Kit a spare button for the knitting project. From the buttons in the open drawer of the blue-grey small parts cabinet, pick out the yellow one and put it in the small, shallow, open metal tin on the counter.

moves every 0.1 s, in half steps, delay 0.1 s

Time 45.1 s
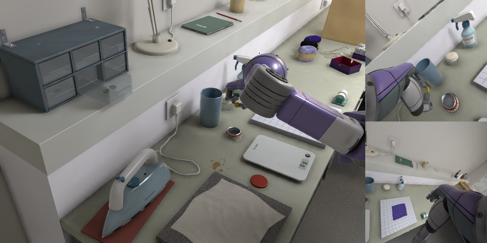C534 R650559499500600500483500599096t515488623i521606624m504606625r487607622e708562466 L554661507495600503566505425008t518470607i518438608m506456568r490459561e549594418

L495582506
L495562504
L496534502
hold
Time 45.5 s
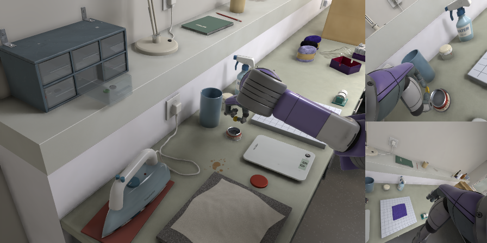C534 R649559499500600500483500599096t515488623i521606624m504606625r487607622e708562466 L554677509497600504566505425008t518470607i518438608m506456568r490459561e548598424

hold
hold
hold
L499518502
L498536503
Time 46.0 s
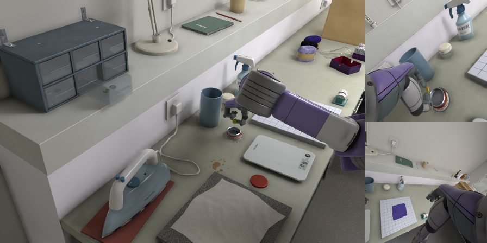C534 R650559499500600500483500599096t515488623i521606624m504606625r487607622e708562466 L554678509496600504566505425008t518470607i518438608m506456568r490459561e548599424

L500544503
L500536503
L500530500
L500524500
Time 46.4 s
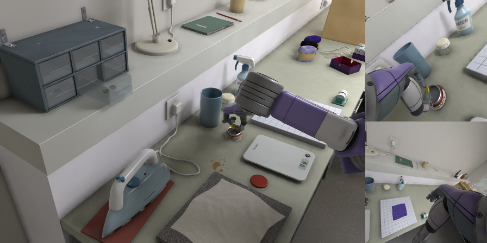C534 R649559499500600500483500599096t515488623i521606624m504606625r487607622e708562466 L554686510496600504566505425008t518470607i518438608m506456568r490459561e548602427

L500514500
hold
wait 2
Li500502499
Lt500499500i500501500
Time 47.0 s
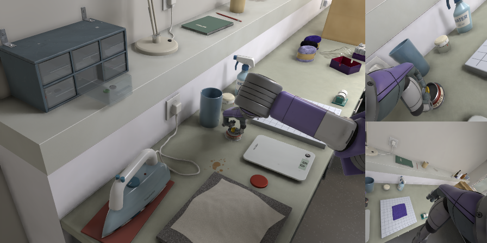C534 R650559499500600500483500599096t515488623i521606624m504606625r487607622e708562466 L554689510496600504566505425008t518470607i518438608m506456568r490459561e548603429

Lt500501500i500499500
Lt500502500i500498500
Lt500503500i500497500
Lt499506501i499493500m500500503r500501502
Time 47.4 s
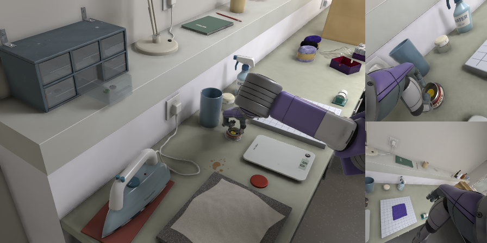C534 R650559499500600500483500599096t515488623i521606624m504606625r487607622e708562466 L554689510496600504566505425010t518471607i518437608m506456568r490459561e548603429

Lt499504500m500500504r500501504
Lm500500504r500501504
Lt500500499i500499499m500500503r500500503
hold
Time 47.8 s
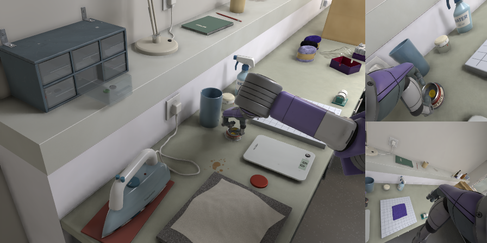C534 R650559499500600500483500599096t515488623i521606624m504606625r487607622e708562466 L554689510496600504566505425017t517476607i517431608m506456573r490460565e548603429

L500490500
L500474497
L502454497t499506500i499494500
L505442494t498511503i498489503
L512434487t498515510i498485511
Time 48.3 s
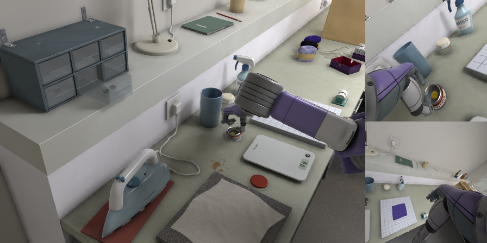C534 R650559499500600500483500599096t515488623i521606624m504606625r487607622e708562466 L554684509496600504566505425019t517477606i517429607m506456574r490460566e548601426

L521430475t499514515i499485517
L532426464t500516514i500483513
L541422455t501517508i501487506
L542428454t501516501i501490500
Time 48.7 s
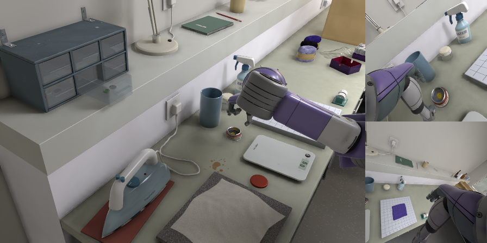C534 R649559499500600500483500599096t515488623i521606624m504606625r487607622e708562466 L558670505496600504566506425049t515496622i515408624m506456574r490460566e548597418

L535440459t500510499i500492499
L523460472
L511482488
Lt500501500
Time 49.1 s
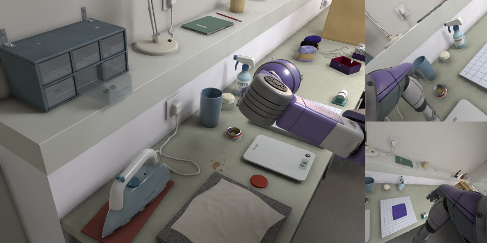C534 R650559499500600500483500599096t515488623i521606624m504606625r487607622e708562466 L565657497496600504565506425071t515512623i515396624m506456574r490460566e547595410

Li500499500
L500500500
hold
hold
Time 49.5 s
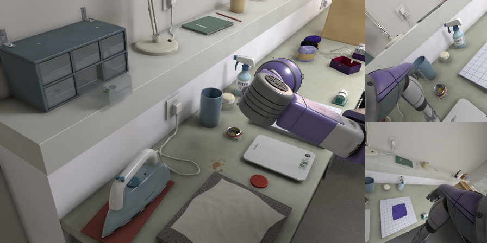C534 R650559499500600500483500599096t515488623i521606624m504606625r487607622e708562466 L565657496496600504566505425072t515513623i515394624m506456574r490460566e547595410

hold
hold
hold
hold
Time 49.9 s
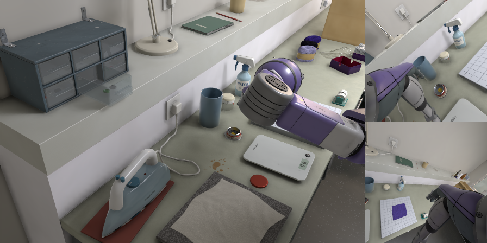C534 R650559499500600500483500599096t515488623i521606624m504606625r487607622e708562466 L565657496496600504566505425072t515513623i515394624m506456574r490460566e547595410

hold
hold
hold
hold
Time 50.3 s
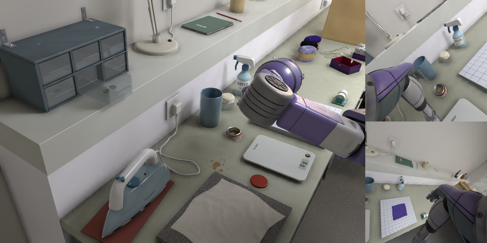C534 R650559499500600500483500599096t515488623i521606624m504606625r487607622e708562466 L565657496496600504566505425072t515513623i515394624m506456574r490460566e547595410

done
